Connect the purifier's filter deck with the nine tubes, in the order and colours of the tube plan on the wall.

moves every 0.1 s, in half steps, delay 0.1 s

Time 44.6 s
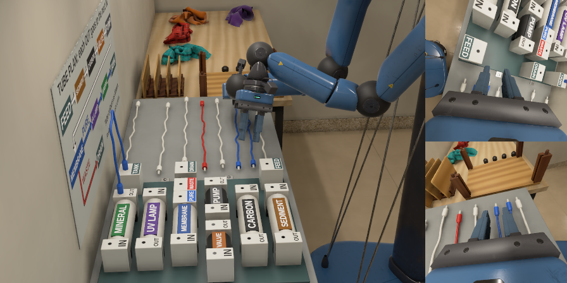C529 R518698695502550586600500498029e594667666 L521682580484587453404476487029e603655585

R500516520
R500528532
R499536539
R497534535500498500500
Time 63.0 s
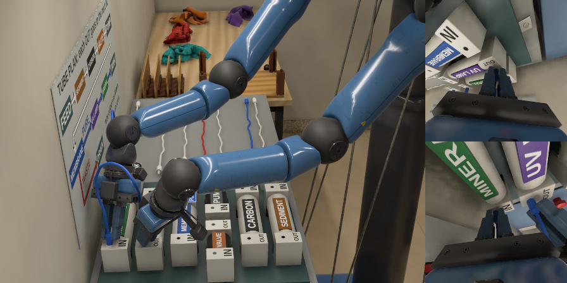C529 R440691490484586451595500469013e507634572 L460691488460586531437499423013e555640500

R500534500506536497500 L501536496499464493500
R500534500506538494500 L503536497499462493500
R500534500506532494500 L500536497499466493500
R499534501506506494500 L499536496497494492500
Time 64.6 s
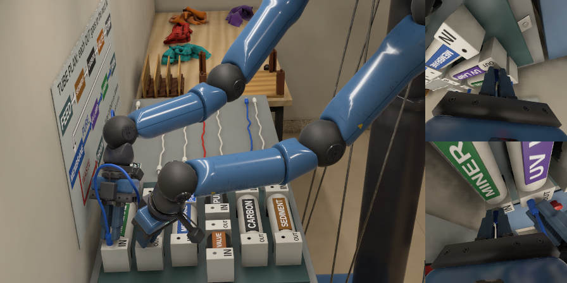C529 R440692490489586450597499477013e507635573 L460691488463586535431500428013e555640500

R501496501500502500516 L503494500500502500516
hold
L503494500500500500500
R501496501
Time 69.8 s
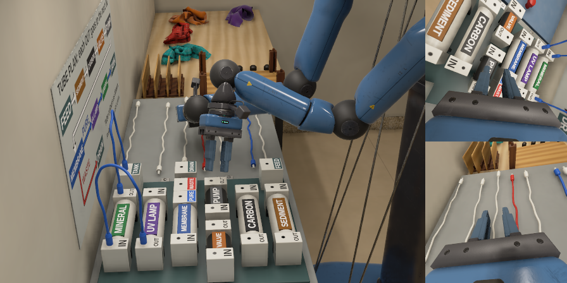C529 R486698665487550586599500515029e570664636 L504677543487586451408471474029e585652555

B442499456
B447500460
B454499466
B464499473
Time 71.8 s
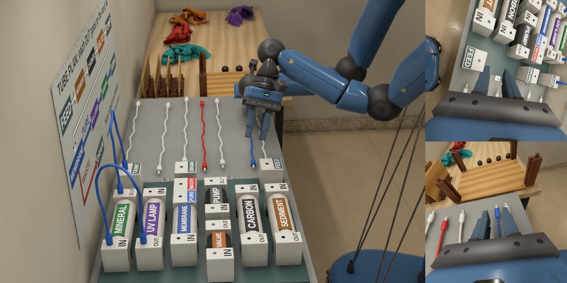C529 R528702702501550587600500499029e606664658 L525677575479586454405471490029e608652574

R496536531
R498526523
R499516515
R502510510
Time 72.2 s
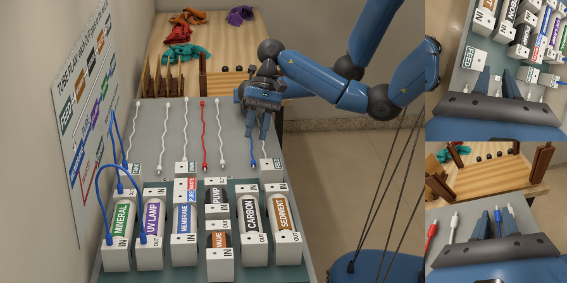C529 R527708707501550587600500499029e605663659 L525677575479586454405471490029e608652574

hold
hold
R500500500500500500471
hold
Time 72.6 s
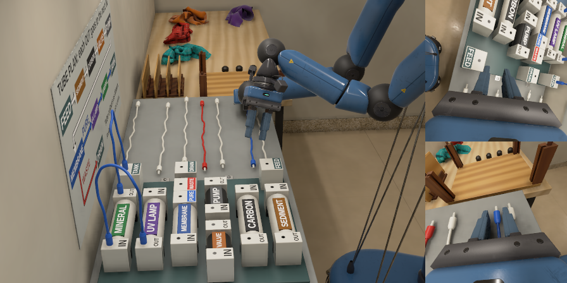C529 R527709708501550587600500499029e605663659 L525677575479586454405471490029e608652574

hold
hold
hold
hold
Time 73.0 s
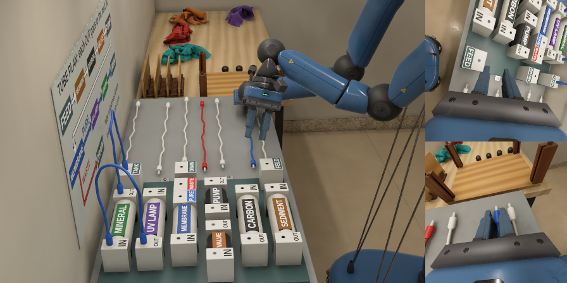C529 R527709708501550587600500499013e605663659 L525677575479586454405471490029e608652574

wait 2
R501498498
R501492498
R500484500
R500478500496502505500
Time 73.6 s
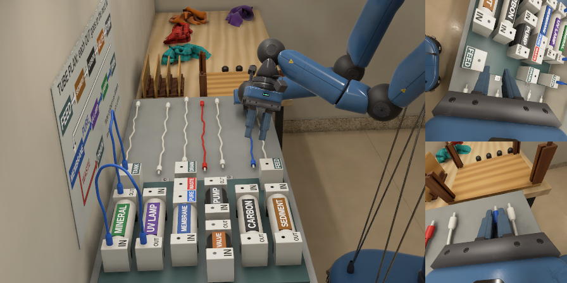C529 R527708708501550587600500499013e605664659 L525677575479586454405471490029e608652574

R501474498489504508500
R502476496484506515500
R502480496480508519500
R502484496477510520500
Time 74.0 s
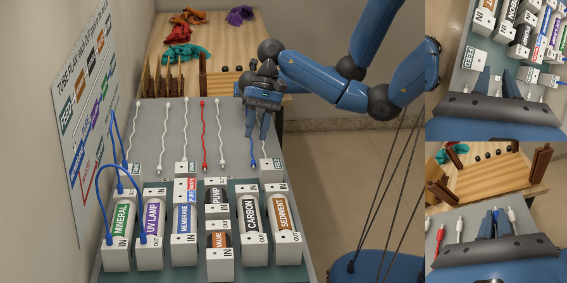C529 R527703708499558582600508495013e608664660 L525677575479586454405471490029e608652574

R503486495476510522500
R503486495475510524500
R502488496475510524500
R500486496475510524500
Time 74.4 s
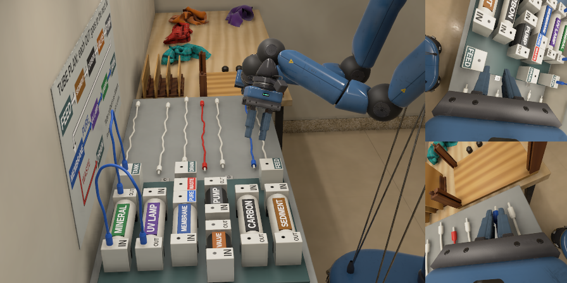C529 R528700707494570571597522486013e611665661 L525677575479586454405471490029e608652574

R501486494476508522500
R503488495476508522500
R502488496475510524500
R502486496475510524500
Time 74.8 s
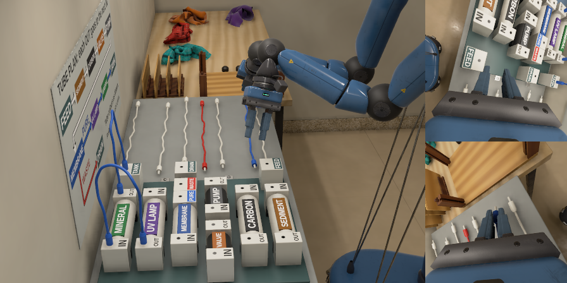C529 R528697705485580558590535475013e614666663 L525677575479586454405471490029e608652574

R503486495474510523500
R501486494475510521500
R501486494475508521500
R502488487474508518500 L501504507
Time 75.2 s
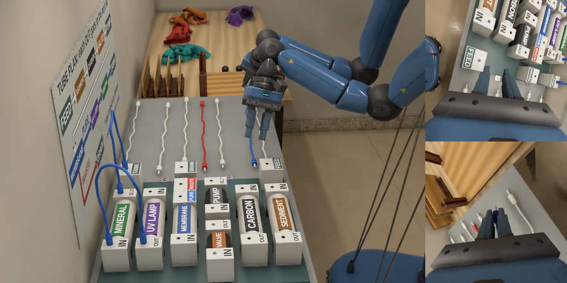C529 R528694704474587543580544460013e618667664 L525677575479586454405471490029e608652574

R500488482472506513500 L504508515
R500490476468504507500 L505514527499498497500
R500490471466502502500 L504522537
R499490469464500501500 L505526545
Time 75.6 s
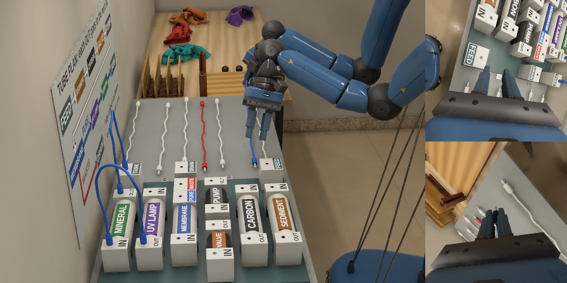C529 R528692700467591525574541446013e619667665 L526679578480586453405472489029e608652575

R499490469464500501500 L506528547501498498500
R500490467464502501500 L506528547500498496500
R500488467464502501500 L506528547
R502488468464500501500 L509528546501498498500
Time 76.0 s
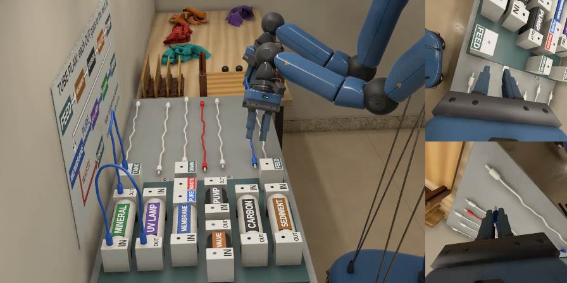C529 R528690693466594500573526436013e616666667 L527686588482586453404474488029e607650580

R499490469464500501500 L508526548501498498500
R500490471467500500500 L505526545499498497500
R499490473470500499500 L505524540499498497500
R501492478478500500500 L504518529
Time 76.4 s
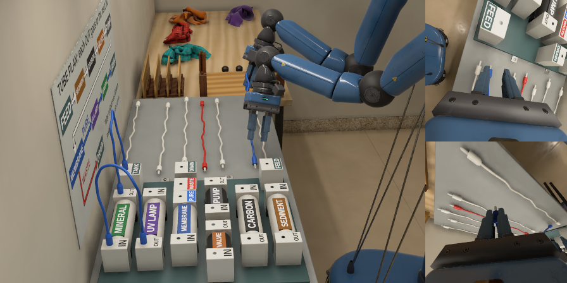C529 R528687686466590472572506431013e614666670 L529693600485586452404476487029e605646586

R501496485486500502500 L504510520501500498500
R502498492493500501500 L503504508
R501498498
hold
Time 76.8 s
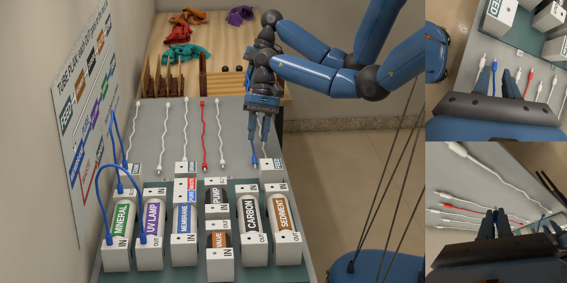C529 R528686683465587464572500431013e614666671 L529695603486586452404477486029e605645588

L500500500
L500502500
L498510495500498500500
L496520489498494499500
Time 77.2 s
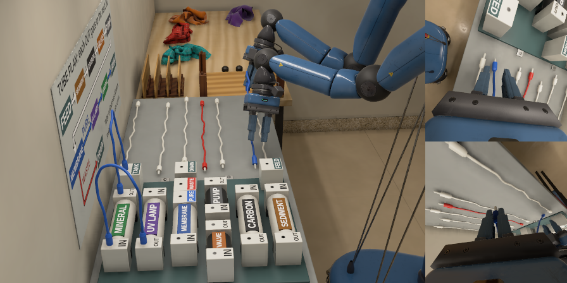C529 R528686683465587464572500431013e614666671 L529695603486587452404477486029e605645588

L495534482497494501500
L492542479497496501500
L495538482
L496528489
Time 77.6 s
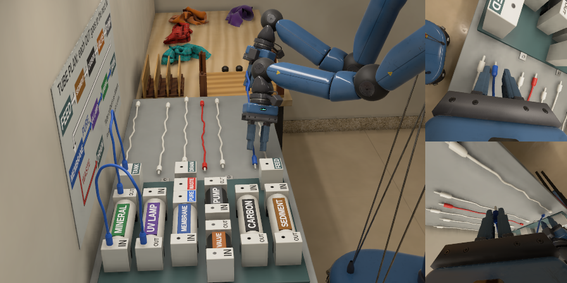C529 R528686683465587464572500431013e614666671 L528702600488586450404476483029e603644587

L499522493
L500512496
hold
L501502498
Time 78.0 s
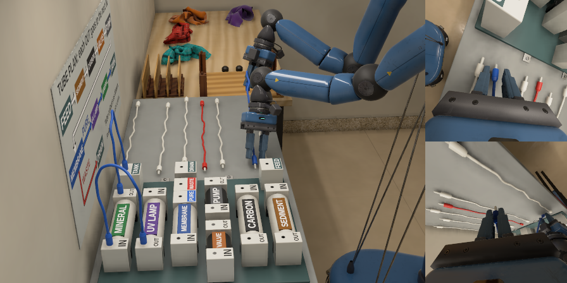C529 R528686683465587464572500431013e614666671 L527707598488586450404476483029e602644587

L501500498500498500471
hold
hold
L500500500
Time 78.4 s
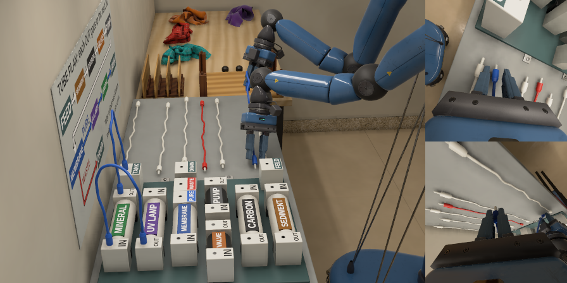C529 R528686683465587464572500431013e614666671 L528707598488586450405476482029e602644587

hold
hold
R499500497 L500498500
R495498487 L500490500
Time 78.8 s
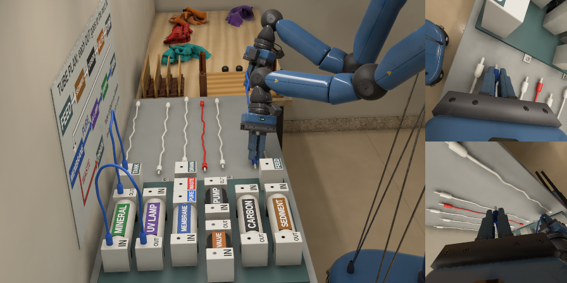C529 R528686683465587464572500431013e614666671 L527707598488586450405476482013e602643587

R493498472 L500480500502500501500
R485496453 L500468500505498498500
R477494432498498499500 L499458497511496496500
R474494419498496499500 L495452496518492495500
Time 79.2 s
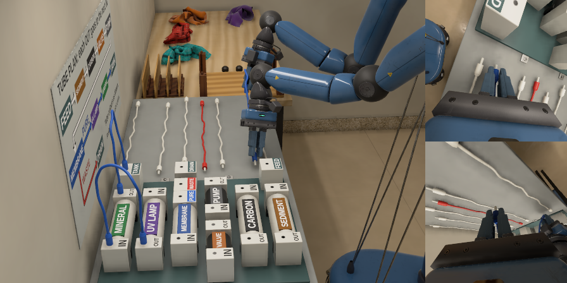C529 R526686677465587464572500431013e614666669 L527703598489587451405477481013e603644586

R473494417500496500500 L493454492525488494500
R472492414500496500500 L488456488529488494500
R472492414500496500500 L486458482529488494500
R474490415500494500500 L482460474530488497500
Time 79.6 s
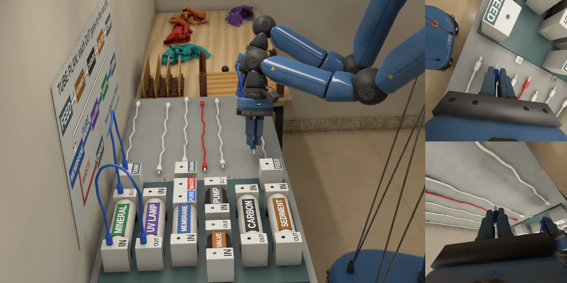C529 R519685656467587463575500434013e610665664 L525692596496595470406486469013e599644579

R477490414500490500500 L478460467531488499500
R477488414500488500500 L477464456530488501500
R479486413498488499500 L475466444531490504500
R479486413498488499500 L478470434533492505500
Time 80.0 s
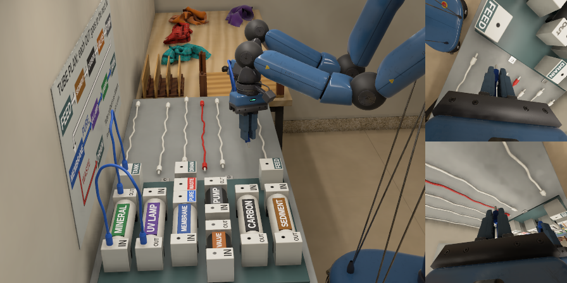C529 R514682637471587461579499439013e603663659 L520683587498600493409495458013e596645569

R479486413500488500500 L479474428532492506500
R479486413500488500500 L483480423531492510500
R479488413499490502500 L488484422530492512500
R478486415499492502500 L494488420529494514500
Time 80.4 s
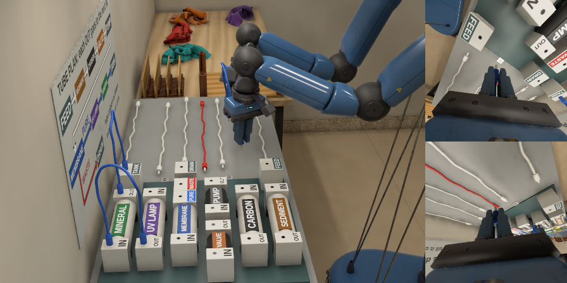C529 R509680617475587458585499447013e595659653 L516678571492598518412501453013e597647555

R480486415499494502500 L496492420528494515500
R481488418497496501500 L496494423525494516500
R481490427498496499500 L497496428522496515500
R485492447 L499498446516498512500
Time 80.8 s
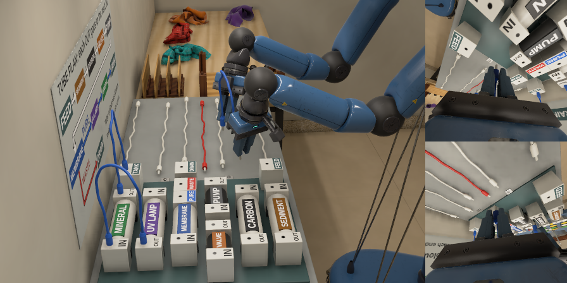C529 R505678600476587457587499450013e590656647 L515676555481592535414501449013e601649546

R492494465499498502500 L498498466511498510500
R498496486 L499500484
hold
hold
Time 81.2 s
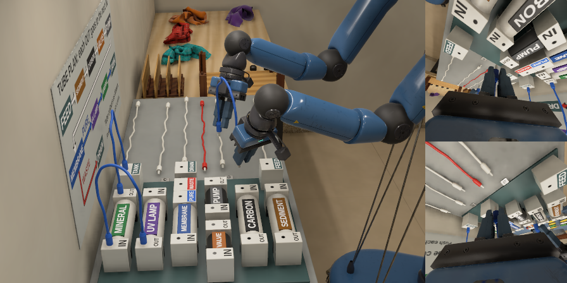C529 R502676592476587456588499452013e587653643 L514676546474586543415500448013e603651541

R500500500
hold
hold
B502500500
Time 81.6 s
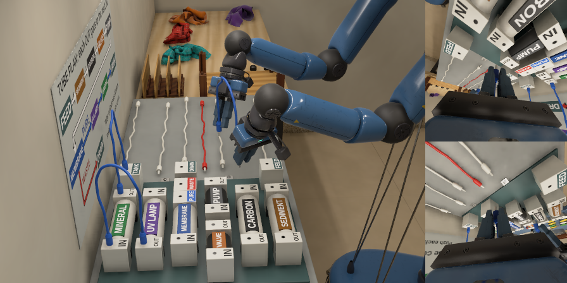C529 R502677592476587456588499452013e587653643 L514676546474587543415500448013e603650541

B507500500
B513501500
B517501500
R494504499501500498500 B521501500
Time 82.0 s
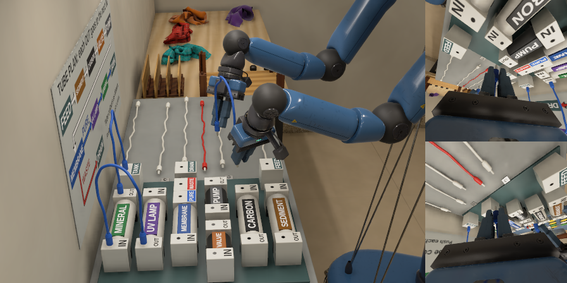C529 R499676591476586456588500452013e582653642 L511676546474587542415499448013e599651539

R496502498 B525501500
B528502500
B529502501
B529501501
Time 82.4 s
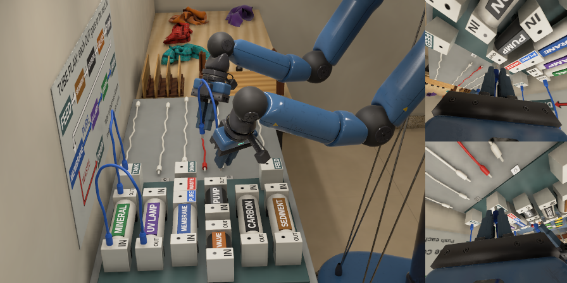C529 R487676588477587456588499452013e570653639 L500676543474587543415500448013e587650536

B529501500
B529502500
B528502500
B526501500
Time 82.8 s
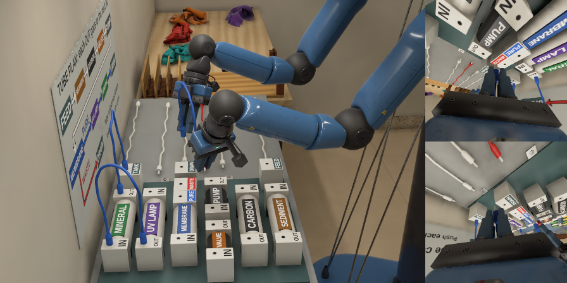C529 R475677584477587456588499452013e558653635 L487676539474587542415500448013e574650533

B522501500
B518501500
B514501500
B510500500
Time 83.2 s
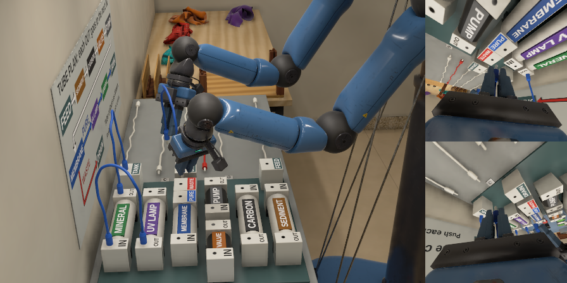C529 R466677582477587456588499452013e551653634 L478677537474587543415500448013e567650531

hold
hold
hold
hold
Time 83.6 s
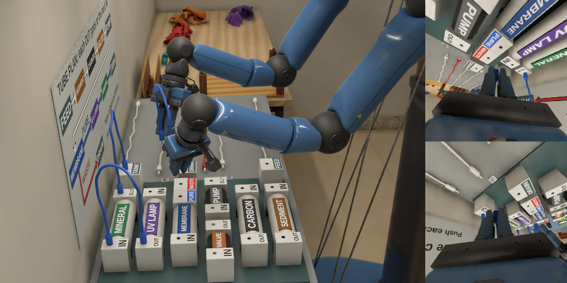C529 R464677582477587456588499452013e548653633 L476677537474587543415500448013e565650531

hold
hold
R497502488 L499502497
R497502470 L503504495
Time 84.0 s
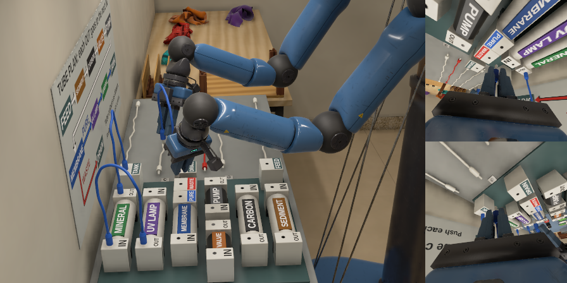C529 R464676582477587456588499452013e549653633 L476676537474587542415500448013e565650531

R494502446 L504506491
R490504429 L504508486
R489506415 L505510485
R487506410 L505512485502500501500
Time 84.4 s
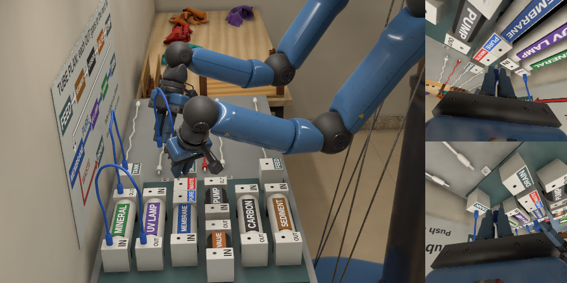C529 R462678568477587456588499452013e545648625 L477678534474587543415500448013e566651530

R487506410 L502512487
R489506411 L502514492
R491512421 L502516496
R492518437 L501516498
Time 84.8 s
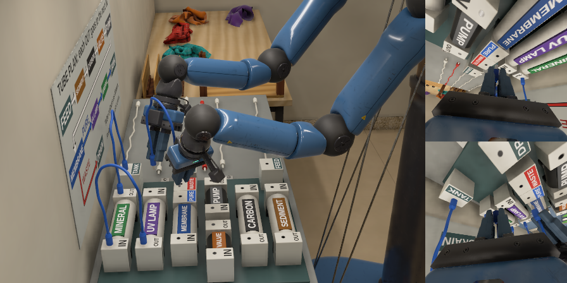C529 R459680548477587456588499452013e540639615 L477682532474586543415500448013e567651529

R494520462497500501500 L500510500
R498516481 L500506500
R498508495
R500502500 L501500503
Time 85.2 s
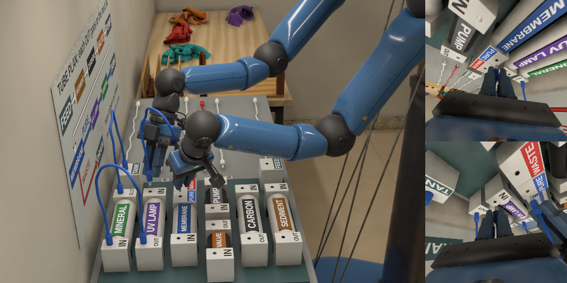C529 R458684541477586455588499452013e538635612 L477684532474586543415500448013e567652529

hold
hold
hold
hold
R500504500502500501500 L500504500
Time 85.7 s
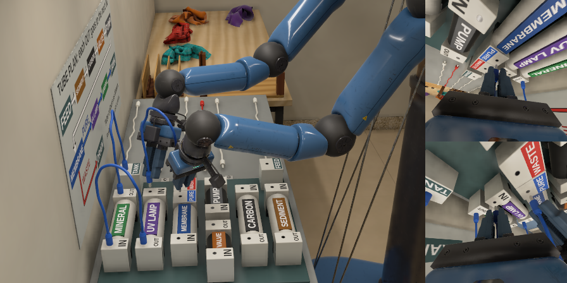C529 R458684541477586455588499452013e538635611 L477684532474586543415500448013e567652529

R498508499 L500508500
R498512499502500501500 L503514499
R500518500 L503518499500502500500
R502520501501500503500 L500520500
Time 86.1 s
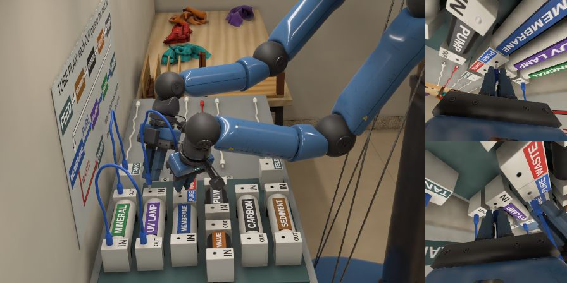C529 R458687541476587456588500452013e538635611 L478686532474586543414500448013e568652529

R502518501 L500520500
R500516500 L502516501
R501518503 L501516498
L501516498
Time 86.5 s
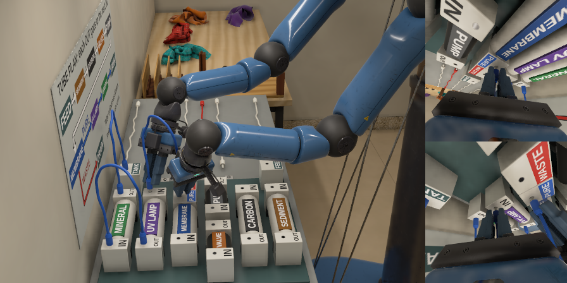C529 R458689541474586456588501452013e539635611 L478689532473586544414499449012e568652529

hold
R499516502
R499514502504500497500
hold
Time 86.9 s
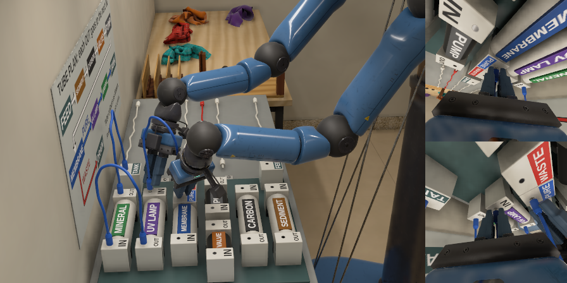C529 R458689541475586456588501452013e539636611 L478690532473586544414500449013e568652529

R499514502504504497500 L499510497499496497500
R500520500504516497500 L499516497497484496500
R500528500506530496500 L499524497495470496500
R500530500506536496500 L499528497495464496500
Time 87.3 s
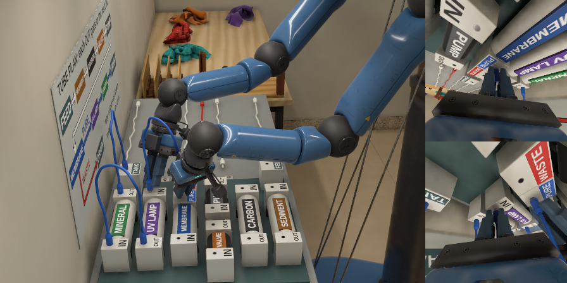C529 R458690540472586459583501445013e540636610 L478690532470586542419500442013e571654531

R500532500504536495500 L499530497495462496500
R500534500503536495500 L499532497496462494500
R500536500503532493500 L497534496499468493500
R497536501503506493500 L498534495499494493500
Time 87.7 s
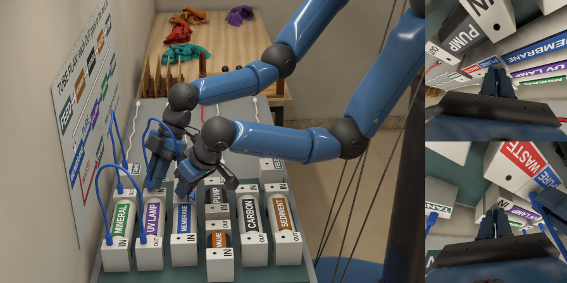C529 R458690540461586468565501424013e543637608 L478691532459586531438498422013e577658534

R496536503505478494500 L496530494497522492500
R496536503505466494500 L494530493497534492500
R496536505505464494500 L494528493496536494500
R496536505507464494500 L494528493495536496500
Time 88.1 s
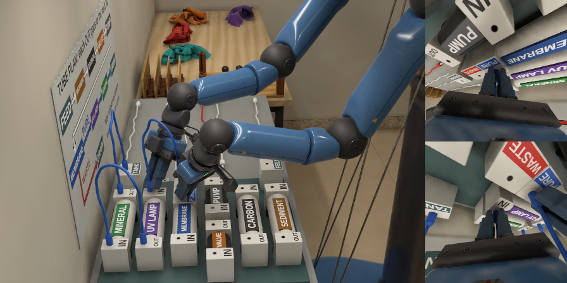C529 R458691540465586463574501433013e541636609 L478692532464586536428499430013e573656532

R496536505506468496500 L495530491495532496500
R496536503506494496500 L497530492495506496500
R499536502507522494500 L498530495496478494500
R500536500507536494500 L500530496496464494500
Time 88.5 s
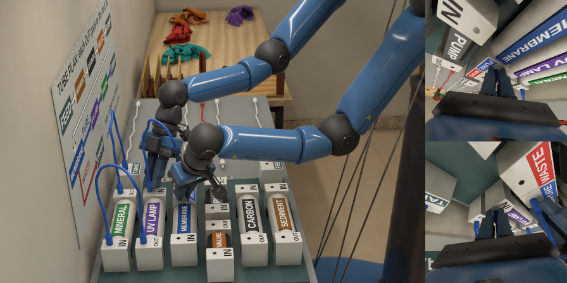C529 R458691540473586458585501447013e538634610 L477692532471586542417499444013e569653530

R500536500505538494500 L500530496495462496500
R500536500504536495500 L500532496498462495500
R500536500503532495500 L500532496499466493500
R497536501503506493500 L498532495497492492500
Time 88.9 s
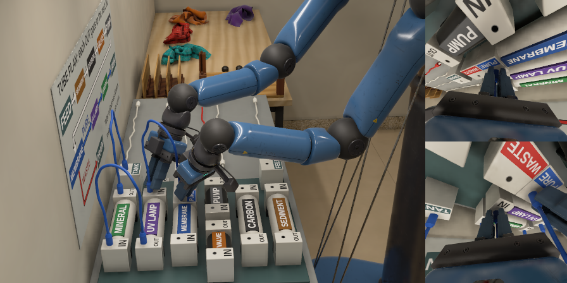C529 R458691540462586467568501426013e542637608 L478692532461586533434499424013e575657533

R496536503505478494500 L496532494497520492500
R496536503505466494500 L496534494497534492500
R496536503505464494500 L495534491496536494500
R496536503507464494500 L495534491496536494500
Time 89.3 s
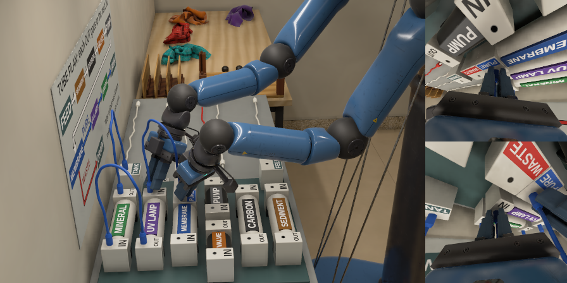C529 R458691540466586463574501433013e541636609 L478692532464586536429499430013e573656532

R496534503506466496500 L494532493496534494500
R496524503504478495500 L498522495496522494500
R499510502504492497500 L499510497497508496500
R499502502 L501502498499500497500
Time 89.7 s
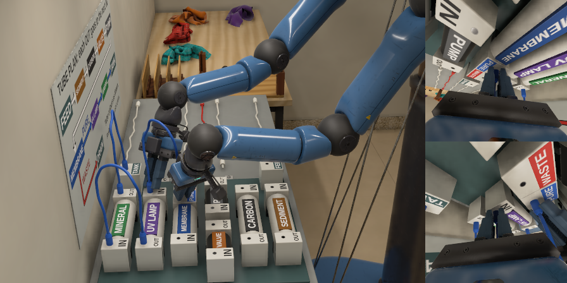C529 R458692541475587456588501452013e538635611 L477692532473586543414499448013e568653530

R500496500501500498500 L501496498
R500496500500500500500 L501494498
L501494498500500500500
hold
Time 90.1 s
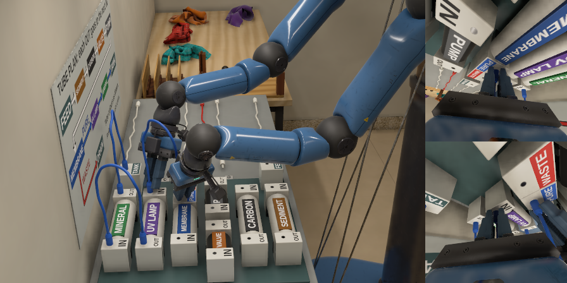C529 R458692541476587457588500452013e538635611 L477692532474586543414500448013e569653530

hold
R500496500500500500516 L500494500500500500516
hold
hold
hold
